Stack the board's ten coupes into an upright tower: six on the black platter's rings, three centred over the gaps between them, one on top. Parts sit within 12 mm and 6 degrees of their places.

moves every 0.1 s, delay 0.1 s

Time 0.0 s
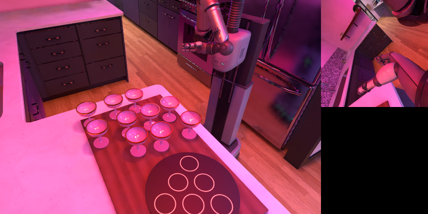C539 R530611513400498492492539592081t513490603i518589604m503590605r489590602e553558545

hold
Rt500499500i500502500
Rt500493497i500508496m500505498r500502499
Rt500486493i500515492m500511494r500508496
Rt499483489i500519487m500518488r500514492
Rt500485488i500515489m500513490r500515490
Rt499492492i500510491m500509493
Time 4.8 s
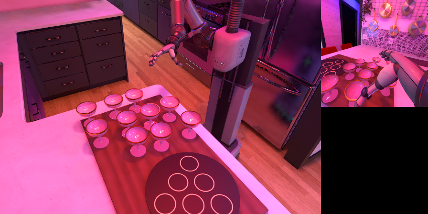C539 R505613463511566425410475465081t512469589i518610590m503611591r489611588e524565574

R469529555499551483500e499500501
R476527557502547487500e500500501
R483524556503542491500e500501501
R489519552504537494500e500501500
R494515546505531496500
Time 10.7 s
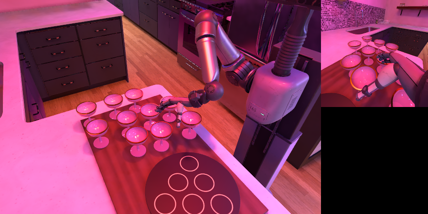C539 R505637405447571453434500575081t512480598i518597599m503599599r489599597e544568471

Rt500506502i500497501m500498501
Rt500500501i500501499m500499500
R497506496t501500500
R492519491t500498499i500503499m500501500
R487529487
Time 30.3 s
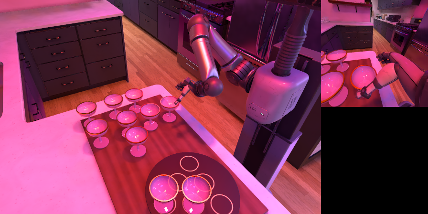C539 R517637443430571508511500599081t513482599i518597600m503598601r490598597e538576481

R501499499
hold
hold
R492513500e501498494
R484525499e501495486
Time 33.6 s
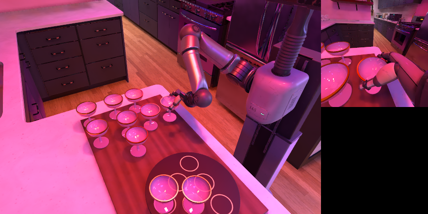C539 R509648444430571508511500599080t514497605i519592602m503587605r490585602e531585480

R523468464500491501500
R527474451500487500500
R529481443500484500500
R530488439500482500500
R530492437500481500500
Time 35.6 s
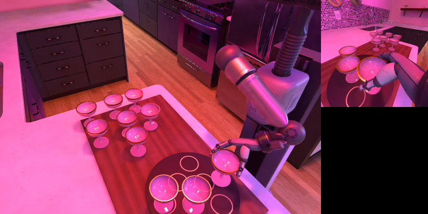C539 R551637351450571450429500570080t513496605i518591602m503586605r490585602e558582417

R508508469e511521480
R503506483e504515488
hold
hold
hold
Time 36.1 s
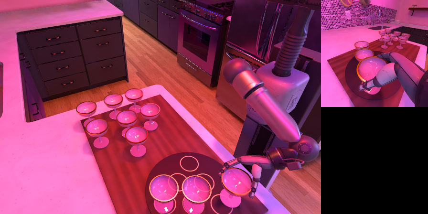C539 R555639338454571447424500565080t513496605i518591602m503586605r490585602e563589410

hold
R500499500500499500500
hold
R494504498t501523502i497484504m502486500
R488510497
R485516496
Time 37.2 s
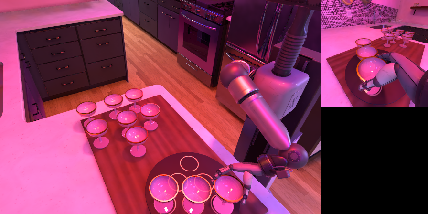C539 R550646336454571446424500565081t513495605i517591602m503586605r490585602e561593409

Rt500507502i500495502m501496501
Rt500499500i500501500m500501500r500501500
R501500501t500499500i500502499m500502500r500502500
Rt499500500i499502498m500503499r500504500
Rt499499500i499503498m500504499r500505499
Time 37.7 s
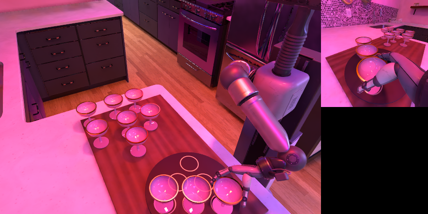C539 R550648336454571446424500565081t514491604i517594601m503588605r490586602e561594408

Rt499493496i500507495m500507497r500508497
Rt498492496i501509495
Ri501505497
Rt499498499i501500501
Ri500495504
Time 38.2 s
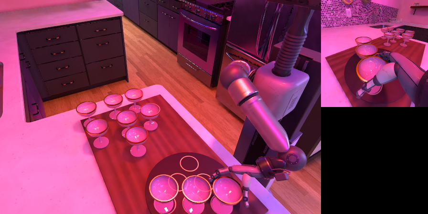C539 R550648336454571446424500565081t513483600i517602596m503595603r490595600e561594408

R500499501t500502500i500494504
Ri500493504
hold
hold
hold
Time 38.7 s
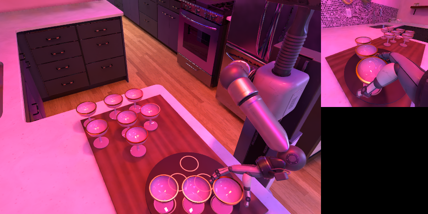C539 R550648336454571446424500565081t513484600i518595601m503595602r490595599e560593408

R502490506i500499501
R503480514
R497471529500502500500
R490469542500504500500
R479474552500508500500e480468537
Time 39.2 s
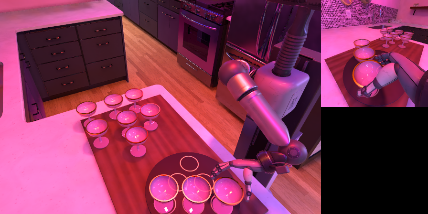C539 R550642342454571446424500565081t512485600i518594602m503595602r490595599e557587414

R472480558500512500500t500497499i500504498m500503499r500503498e486465540
R467487560500514500500e489467541
R465491561500516500500i500503498e493468541
R463494562501516500500t500498499m500501499e491474541
R462495562501516500500
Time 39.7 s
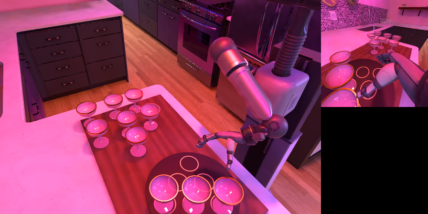C539 R539636363447570453434500575081t512482600i518597600m503598601r489598598e552576427

R462496561501516500500
R462496560500516500500
R463497560500516500500
R463498560500516500500
R463499560501516500500
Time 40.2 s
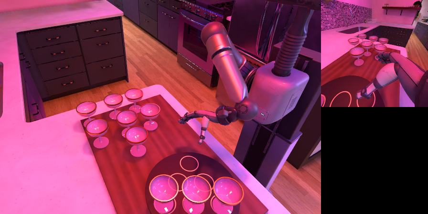C539 R521634391437571467454500589081t513481599i518597600m503598601r489598597e545570449

R463500560501516500500
R463500560501515500500
R463501560500515500500
R463503558500514500500
R465505554500512500500
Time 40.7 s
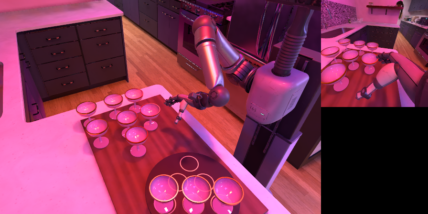C539 R507634413432571480472500596081t513481599i518597600m503598601r489598597e541571464

R470507544501508500500e492513536
R477508533
R486506519501502501500
R494503509500501501500
hold
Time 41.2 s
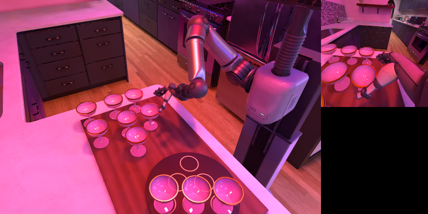C539 R495637431431571488483500598081t513481599i518597600m503598601r489598597e538575478

hold
hold
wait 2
R501499498
hold
hold
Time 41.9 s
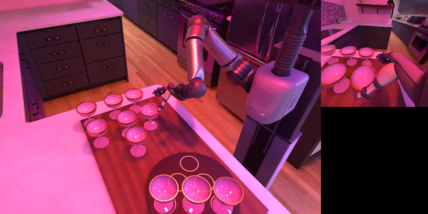C539 R495637432430571488483500599081t513481599i518597600m503598601r489598597e538575479

hold
hold
R493512498
R485524496
R481532495
R483532495
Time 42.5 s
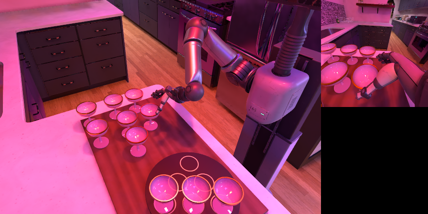C539 R492641431430571488483500599081t513481599i518597600m503598601r489598597e536577477

R488525497
R493517498t500505503i500495503m500495503r500496502
R497509499t500506503r500496503
R499504499i500494503m500495503r500496503
R500501499t500508503i500494503m500494502r500496503
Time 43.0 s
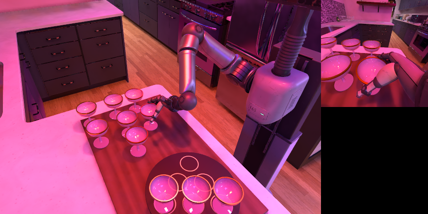C539 R488650430430571488483500599081t512485601i518593602m503594603r490595600e532581473

R500500499t500502501i500499500m500494502r500494502
Rt500499500r500494501
Rm500496500r500494501
Rm500495500r500494500
Rm500495500r500494500
Rm500494500r500495500
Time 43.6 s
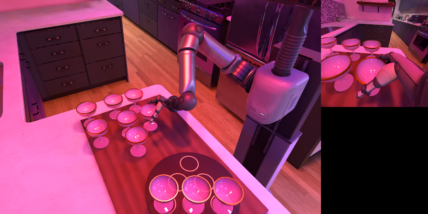C539 R487650430430571488483500599081t512483601i519593603m503585605r490585602e532581472

Rm500495500r500495500
Rm500495500r500494500
Rt501512504i499493502m500499500r500499500
Rt501524506i499487504m500496500
Rt501536506i499481505m500492500
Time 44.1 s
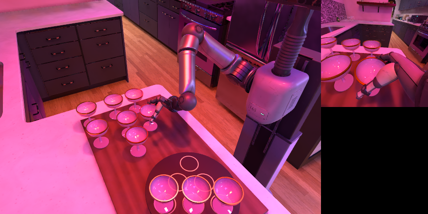C539 R487650430430571488483500599081t512482600i519592603m503581605r490578602e532581472

Rt500539506i498480505m500490500
Rt500537506
Rm501489500
Ri498479505m501488500
R502496499
R504486498
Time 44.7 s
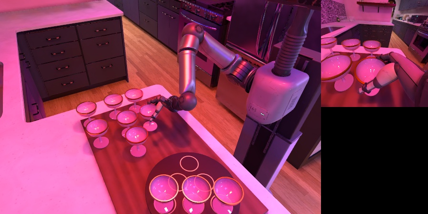C539 R487650430430570488483500599081t512490603i519592603m503581605r490580602e532581472

R508475492500497500500
R515466482500492500500
R520466471500486500500
R521473463500481500500
R520483458500477500500
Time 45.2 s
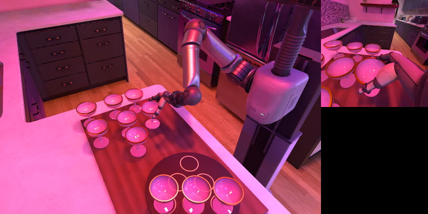C539 R491641425431571483476500597081t512490603i519591604m503581606r490580602e536577473

R519489455500476500500
R520493454500475500500
R520495453500475500500
R520496453500475500500
R519497453499475500500
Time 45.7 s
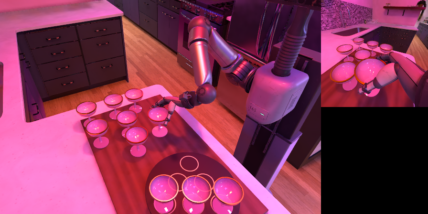C539 R499636405442571460443500582081t512490603i519591604m503581606r490580602e539573468

R519498453499475500500
R519498453499475500500e497503487
R519499453500475500500t501529504
R519500453500475500500
R519502452500476500500
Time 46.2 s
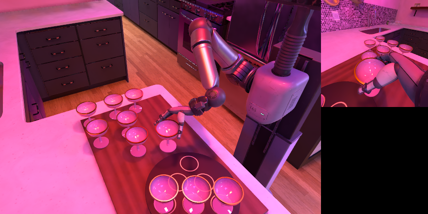C539 R507636385459571442418500558081t512489603i519591604m503580606r490580602e538574462

R519503450500478500500i498479505m501490500
R518506453500483500500
R515508459500489500500
R511508471
R507505484
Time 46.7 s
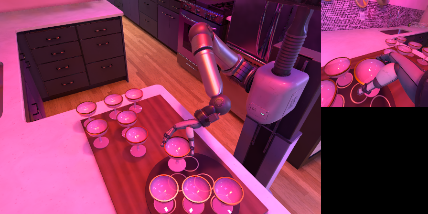C539 R514638368474571434407500537081t512488603i518589604m503580606r490580602e538575454

hold
hold
hold
hold
Ri498482504
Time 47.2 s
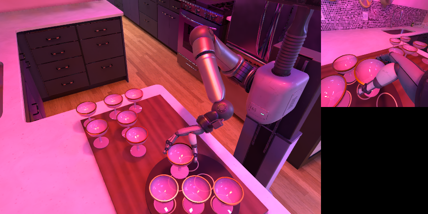C539 R515639364475571434406500535081t512488603i518589604m503580606r490580602e538576450

R501502496
R500507488
R500513484
R500517485
R501518490
R501516495
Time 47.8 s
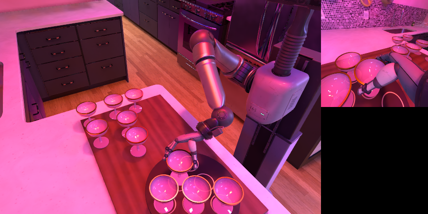C539 R515644359475571434406500535081t512488603i518589604m503580606r490580602e538579444

R501512498
R501508500
R501505500t501515504i499491503m500495500
Rt501500500i500499500m500499500
R502500500t500499499i500501499m500502500r500502500
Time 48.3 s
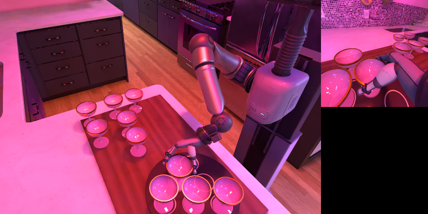C539 R515648359475571434406500535081t512486602i518590604m503580606r490580602e537580443

R501500500t499498499i500502499m500503500r500503500
Rt500498499i499504498m500505500r500505500
Rt500497498i499508496m500510499r500506500
Rt501498498i499506496m500511497r500512497
Rt501498498i499506495
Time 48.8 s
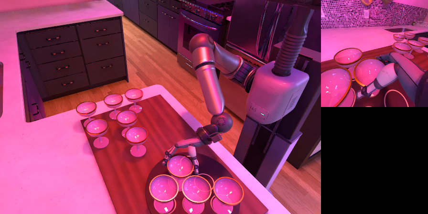C539 R515648359475571434406500535081t512482599i518593602m503590605r490588602e537580442

R501498501t501499499i500502498m501505497
R502490505t502500500i500500499
R501481512i500499501r500501500
R496472524500501500500t500502501
R488468535500502500500t499503502
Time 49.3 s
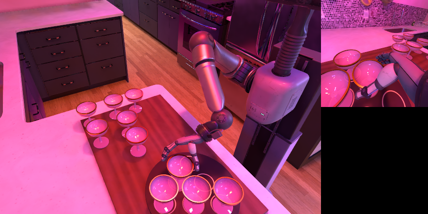C539 R515645361475571434406500535081t514481599i517595601m504594602r490595599e537579445

R478472545500506500500
R470478550500509500500t499499499i500502498m500503498r500503498
R465485552500511500500e495501549
R462490553500512500500t500498499e495505547
R461493553500513500500e495508545
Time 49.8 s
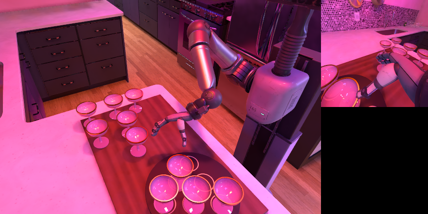C539 R504635379469571436410500544081t513482599i517596600m504597601r489597598e537575463

R461495554500513500500
R461497553500513500500
R461498553500513501500
R461499553501513501500
R461500552501513500500
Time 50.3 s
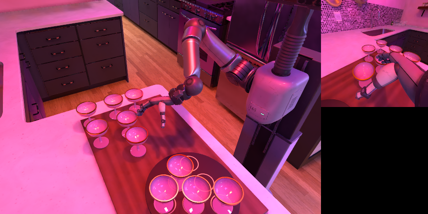C539 R486634404457570443420500561081t513481599i517597599m504598600r489598597e535580484

R462502550501511500500
R464504547500509500500
R469507538500506500500
R475509527
R485507515
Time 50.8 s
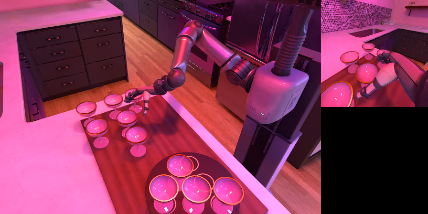C539 R472636422451571449428500569081t513481599i517597599m504598600r489598597e536586496

hold
hold
hold
hold
R495513493
R490525487500501501500
